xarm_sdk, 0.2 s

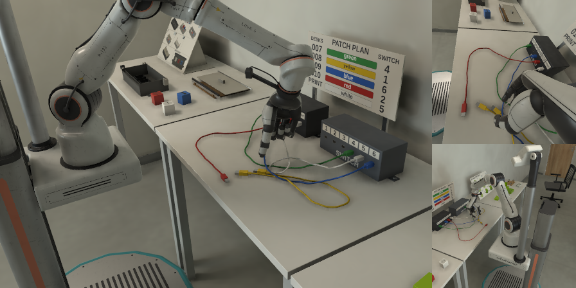R 531 -228 81, -41 -13 -90, 52 78 -35, 23, tips 22 35 177, 21 98 178, 9 62 105, -14 57 94, -30 55 84. Base. Camera -31 -1128 663, 36 81 -47, 89 -44 -7
arm.set_servo_cartesian([530.7, -227.7, 80.6, -158.9, -14.3, 140.7])
arm.set_gripper_position(144)
arm.move_thumb(21.7, 35.4, 176.9)
arm.move_index(21.2, 97.7, 178.0)
arm.move_middle(9.2, 61.7, 105.1)
arm.move_ring(-14.0, 56.8, 93.8)
arm.move_little(-30.2, 55.2, 84.1)
base.move(0.0, 0.0, 0.0)

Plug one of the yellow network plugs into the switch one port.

arm.set_servo_cartesian([517.6, -223.0, 79.0, -163.7, -12.8, 140.7])
arm.set_gripper_position(140)
arm.move_thumb(21.5, 35.3, 176.9)
arm.move_index(21.4, 96.7, 178.2)
arm.move_middle(9.1, 62.0, 105.4)
arm.move_little(-29.8, 55.1, 83.7)
base.move(-0.1, 0.0, 0.0)
